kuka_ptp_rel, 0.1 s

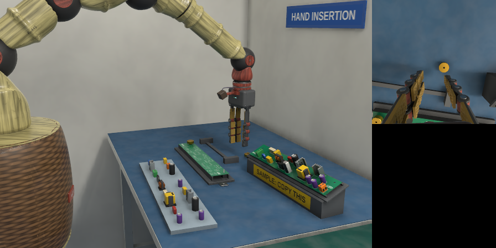R joints -23 53 19 54 0 54 -3, 731 306 65, -1 0 -100, 43 -90 -1, 43. Torso joints 266. Base. Camera 450 -993 466, 7 97 -25, 100 -7 -2

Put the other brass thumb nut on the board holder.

PTP_REL {A1 0.40, A2 1.43, A3 -0.60, A4 -1.42, A5 -0.19, A6 0.60, A7 -4.45}
